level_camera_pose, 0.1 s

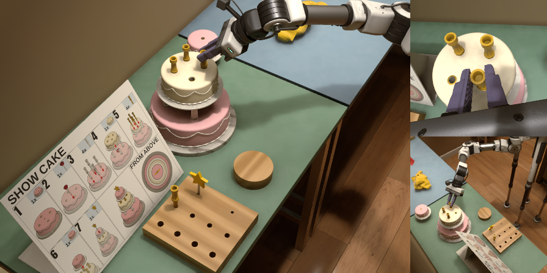R -12 950 1132, -73 67 17, 23 1 97, 18. Base. Camera 1199, -1 75 67, 100 1 0
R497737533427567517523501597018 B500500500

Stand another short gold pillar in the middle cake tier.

R497739533427567517523501597035
